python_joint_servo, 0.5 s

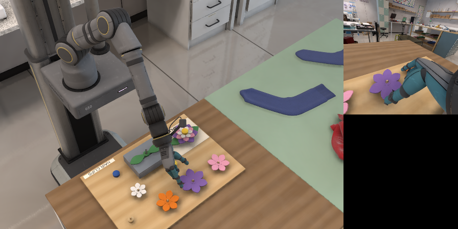R joints -26 44 -24 99 -142 8 -140, 640 42 56, 47 37 -80, 62 -78 0, 53, tips 13 -5 104, 13 84 105, 5 37 62. Torso joints 540. Base. Camera 1143 -400 1083, -53 42 -74, 63 78 -1
arm.servo_j([-0.456, 0.764, -0.421, 1.733, -2.478, 0.138, -2.445])
arm.gripper.move(0.053)
arm.move_thumb(0.013, -0.005, 0.104)
arm.move_index(0.013, 0.084, 0.105)
arm.move_middle(0.005, 0.037, 0.062)
torso.move(0.540)
base.move(0.000, 0.000, 0.000)

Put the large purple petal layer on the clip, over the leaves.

arm.servo_j([-0.496, 0.920, -0.458, 1.580, -2.407, 0.117, -2.422])
arm.move_thumb(0.013, -0.006, 0.104)
